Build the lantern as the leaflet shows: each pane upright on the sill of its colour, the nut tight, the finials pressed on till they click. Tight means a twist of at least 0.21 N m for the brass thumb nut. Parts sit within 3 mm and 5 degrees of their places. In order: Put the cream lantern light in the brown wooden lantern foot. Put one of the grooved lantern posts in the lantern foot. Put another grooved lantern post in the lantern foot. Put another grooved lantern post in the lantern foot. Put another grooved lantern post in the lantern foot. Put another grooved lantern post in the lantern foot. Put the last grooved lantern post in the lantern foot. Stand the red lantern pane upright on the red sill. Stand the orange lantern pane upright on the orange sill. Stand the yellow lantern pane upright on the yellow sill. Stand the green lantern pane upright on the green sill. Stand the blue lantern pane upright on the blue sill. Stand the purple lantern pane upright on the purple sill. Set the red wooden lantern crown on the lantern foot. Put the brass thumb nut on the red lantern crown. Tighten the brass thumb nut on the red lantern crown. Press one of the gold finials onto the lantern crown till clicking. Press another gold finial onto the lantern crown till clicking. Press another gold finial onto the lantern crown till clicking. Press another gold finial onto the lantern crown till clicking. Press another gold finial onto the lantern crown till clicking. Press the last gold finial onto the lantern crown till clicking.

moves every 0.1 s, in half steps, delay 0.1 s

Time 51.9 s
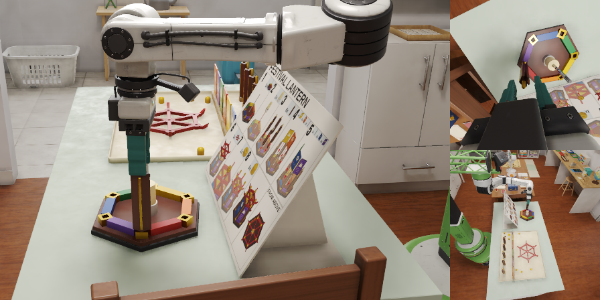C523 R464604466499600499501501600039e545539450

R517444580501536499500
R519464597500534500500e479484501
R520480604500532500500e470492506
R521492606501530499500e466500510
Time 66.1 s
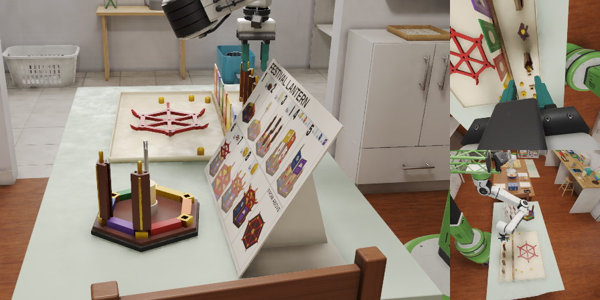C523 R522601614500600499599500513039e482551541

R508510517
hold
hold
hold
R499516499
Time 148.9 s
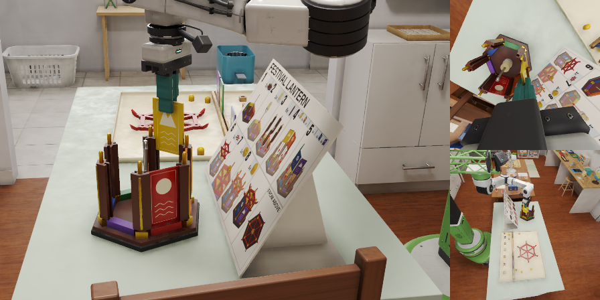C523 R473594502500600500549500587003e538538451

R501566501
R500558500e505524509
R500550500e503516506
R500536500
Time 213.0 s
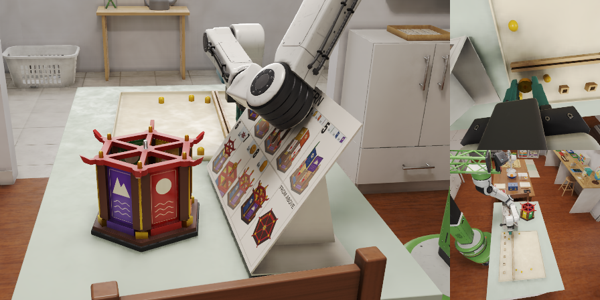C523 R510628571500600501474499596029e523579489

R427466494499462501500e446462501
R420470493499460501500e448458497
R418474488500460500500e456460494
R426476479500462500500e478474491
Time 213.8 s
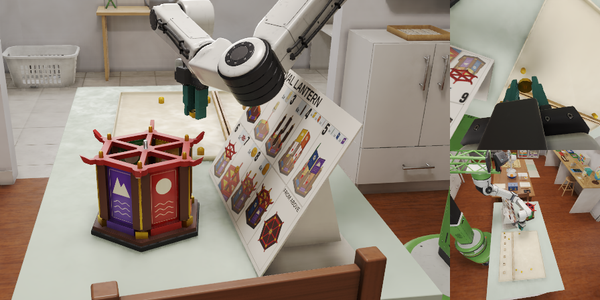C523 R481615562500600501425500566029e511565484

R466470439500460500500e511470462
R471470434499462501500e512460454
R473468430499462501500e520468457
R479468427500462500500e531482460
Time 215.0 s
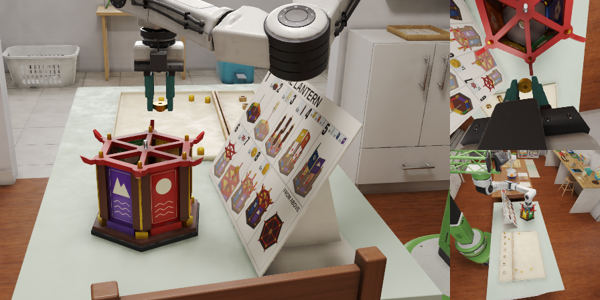C523 R467595513500600500401500485029e529545457

R493474419500462500500e536482477
R492478423500462500500e533490483
R492484426500460500500e527488486
R493492436499462501500
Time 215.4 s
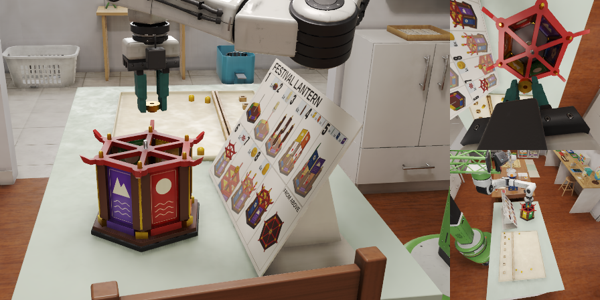C523 R466591498500600501408500461029e535542454

R494502446497466500500
R496510466499474499500
R498514483500482500500
R500510494
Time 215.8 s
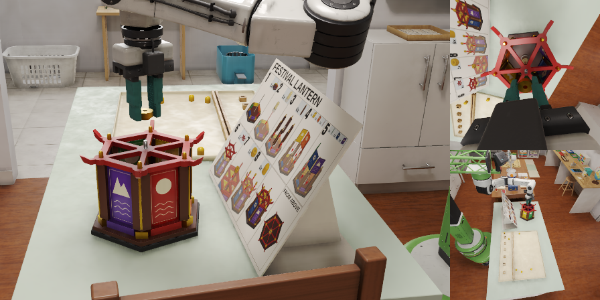C523 R464591487500600500420500439029e539542453

R500504497
hold
hold
R501512501
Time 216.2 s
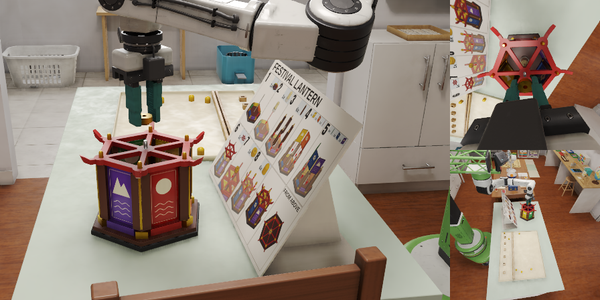C523 R464592486500600500423500437029e539543453

R500528503
R500534503
R501532501
R500524500
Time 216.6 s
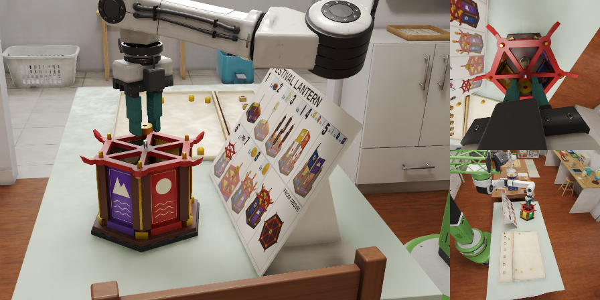C523 R464598486500600500423500437029e540546454

R500518500e501504501
R500516500e501502501
R501518501e503506503
R501512501
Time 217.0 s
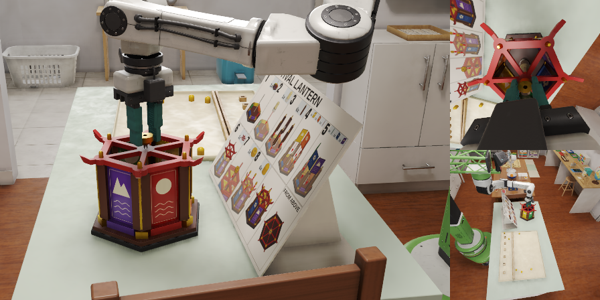C523 R464602486500600500423500437029e540547454

hold
hold
R501500501500542500500
R501500501500586500500e496476490
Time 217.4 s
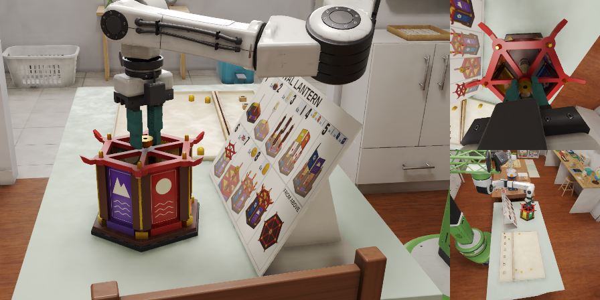C523 R464603486500600500421500439029e541548455

R501500501500604500500
R501500501500606500500e493470490
R501500501500606500500
R501500501499604499500e492470491
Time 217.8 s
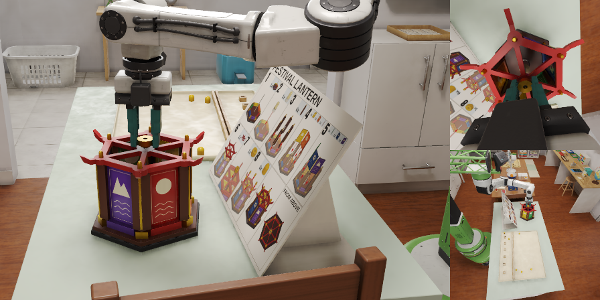C523 R464603486499600500401499511029e540543452

R501500501499604499500
R501500501500604500500e496474493
R500500500500604500500
R500500500500604500500
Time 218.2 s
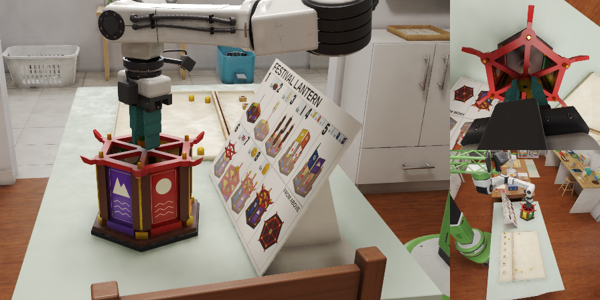C523 R464603486500600500436500577027e539537451

R500500500500606500500e493476495
R499500501500606500500
R499500501500604500500
R499500501500604500500e492476497
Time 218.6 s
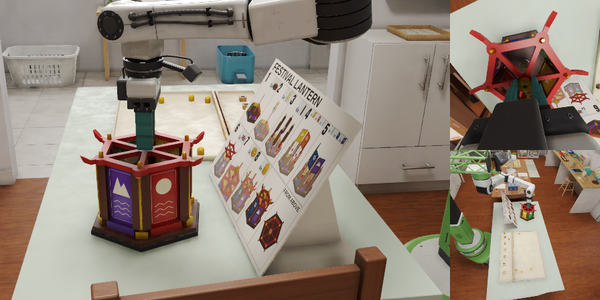C523 R464603486500600500509500600027e538532450

R499500501500606500500
R499500501500606500500
R500500503500604500500
R500500503500604500500e492482500
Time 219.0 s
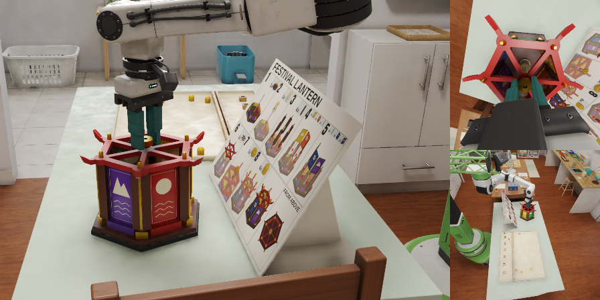C523 R464603486500600500582500558027e536528449

R500500503500606500500
R500500503500606500500
R500500503500604500500e490484501
R501500504500604500500
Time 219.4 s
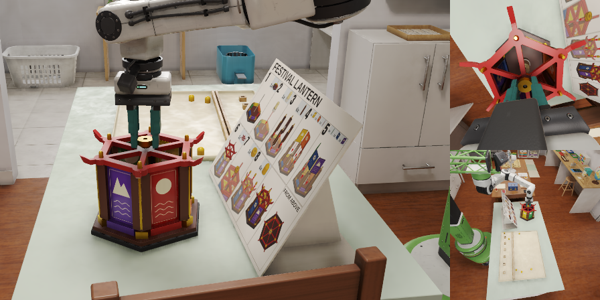C523 R464603486500600500600500493027e536525449

R501500504500606500500e501512501
R501500504500606500500
R503500503500604500500
R503500503500604500500
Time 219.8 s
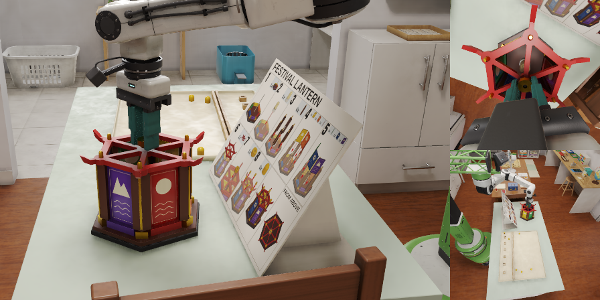C523 R464603486500600500566500425027e535525449

R503500503500606500500
R503500503500598500500
R503500503500562500500
hold
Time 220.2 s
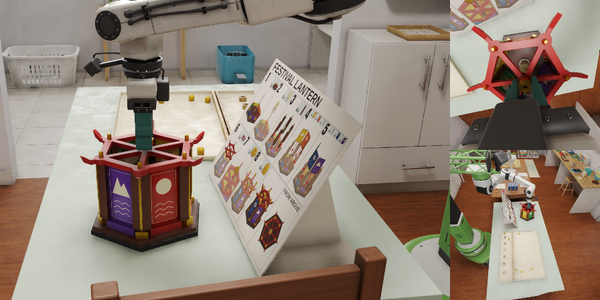C523 R464604486500600500498500400027e535523449

hold
R504500502500500500500
hold
R504500502500500500510
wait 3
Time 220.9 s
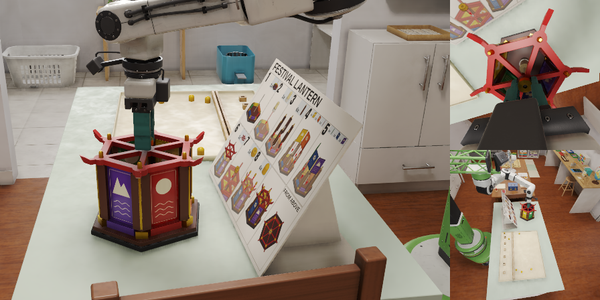C523 R464604486499600500496500400027e535523449

hold
hold
R500500500500492500500
R500500500500454500500
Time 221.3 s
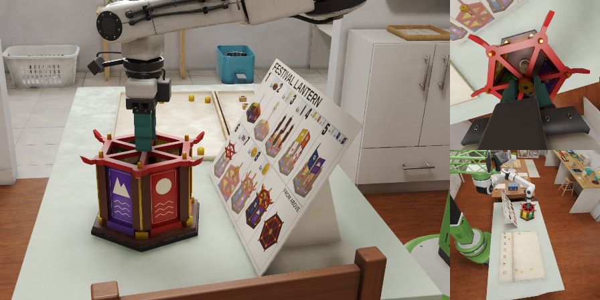C523 R464604486500600500496500400037e535524449

R500498500500414500500
R500498500500396500500
R500498500500392500500
R500500500500390500500e504514502
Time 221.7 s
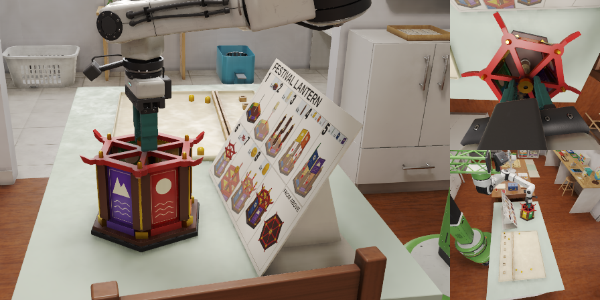C523 R464603486500600500546500411037e536527449

R500500500500392500500
R500500500500392500500
R500500500500392500500e501520504
R500498500500392500500
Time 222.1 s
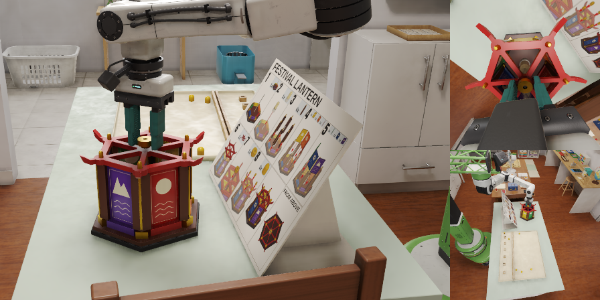C523 R464604486500600500596500472037e537531450

R501498501500392500500
R501500501500390500500e504520504
R500500500500390500500
R500498500500392500500
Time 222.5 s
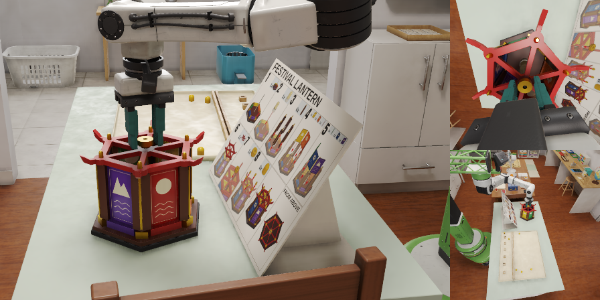C523 R464604486500600500586500550037e538535450

R500498500500392500500e504524507
R500500500500392500500
R500500500500392500500
R501500501501392499500e502526509
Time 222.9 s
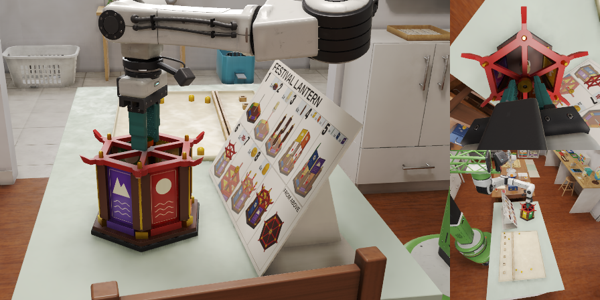C523 R464603486500600500524500597037e539541452

R501500501500392500500
R500498500500392500500
R500498500500390500500e504530513
R500500500500390500500
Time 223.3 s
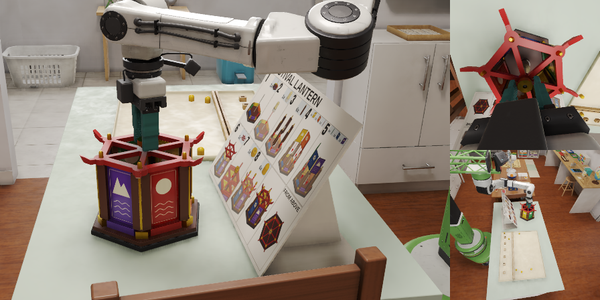C523 R464603486500600500447500585037e541547454

R500500500500392500500
R500500500500392500500e502532517
R500498500500392500500e501522513
R500498503500392500500e498508504
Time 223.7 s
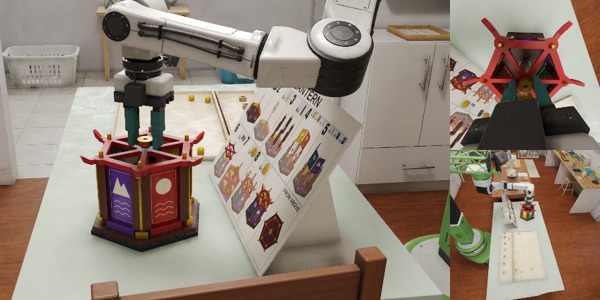C523 R464603486500600500400500510037e541555458

R500500500500400500500
R500500500500436500500e500510506
R501500501500476500500
hold
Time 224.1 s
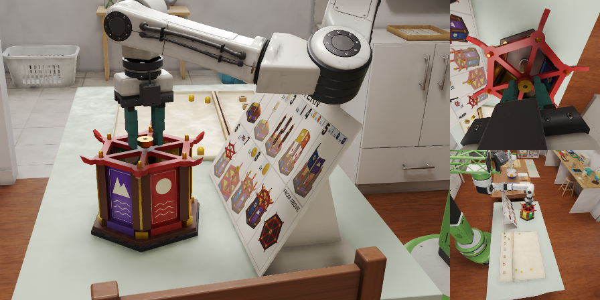C523 R464603486500600500412500453037e541557459

R500500500500500500463
hold
hold
hold
hold
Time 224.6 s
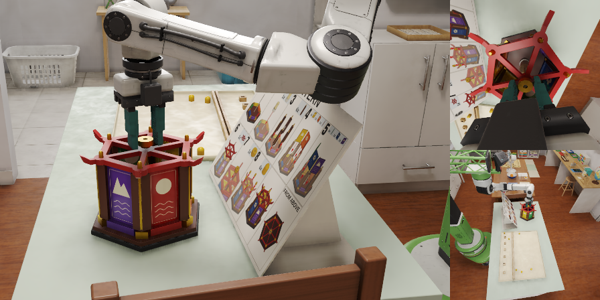C523 R464603486500600500412500453034e541557459

hold
R501498501500508500500
R501498501500546500500
R501498501500588500500
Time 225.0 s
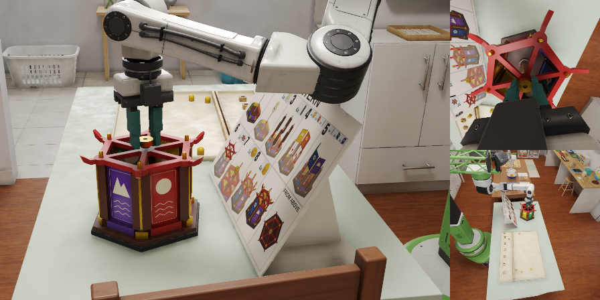C523 R464603486500600500409500458029e541556458

R501498501500608500500e495462480
R500498500500610500500
R500498500500610500500
R500498500500612500500e495464486
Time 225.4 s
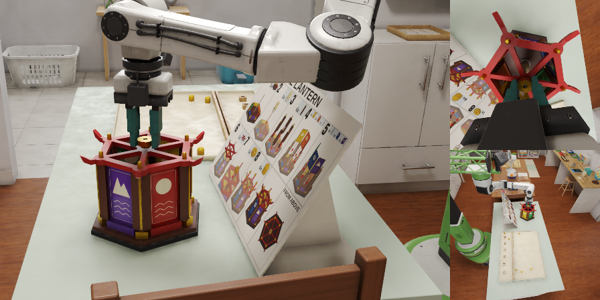C523 R464603486500600500403500524029e541550455

R500498500500612500500
R500498500500610500500e493464487
R500498500500610500500
R500498500500610500500
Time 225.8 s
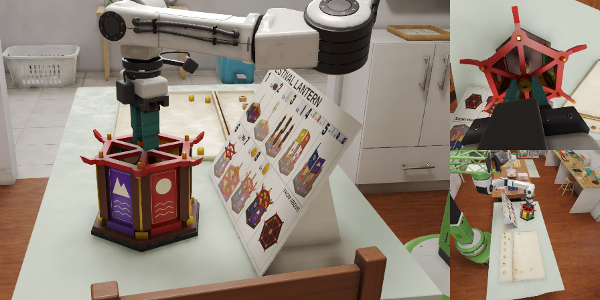C523 R464603486500600500452500588029e540543453

R501498501500610500500e495470491
R501498501500612500500
R500498503500612500500
R500498503500610500500e495474494
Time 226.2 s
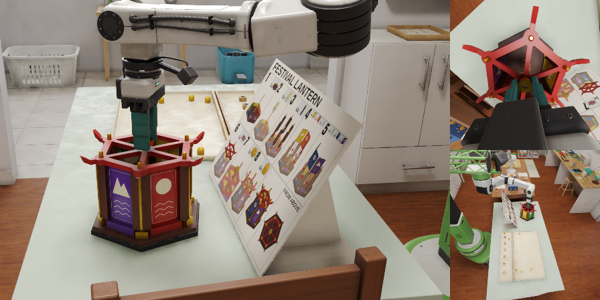C523 R464603486500600500531500595029e538537451

R500498503500610500500
R501498501500610500500
R501498501500612500500e496476496
R500498503500612500500
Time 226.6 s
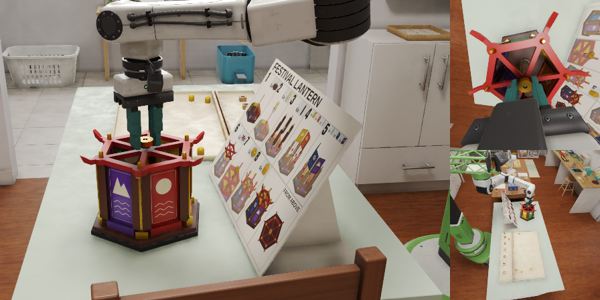C523 R464604486500600500591500542029e537532450

R500498503500610500500
R500498503500610500500e494480497
R501498501500612500500
R501498501501612499500
